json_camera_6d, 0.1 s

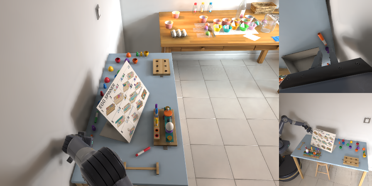R -284 246 1004, -3 15 99, -99 -11 -1, 25. Base. Camera 957, -5 -71 -70
{"arm": {"position": [-0.284, 0.246, 1.004], "rotation": [-0.105, 0.983, -0.149, -0.994, -0.107, -0.010], "gripper": 0.025}, "base": [0.000, 0.000, 0.000]}

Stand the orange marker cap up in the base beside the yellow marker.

{"arm": {"position": [-0.285, 0.255, 1.018], "rotation": [0.023, 0.993, -0.115, -1.000, 0.024, 0.005], "gripper": 0.025}, "base": [0.000, 0.000, 0.000]}
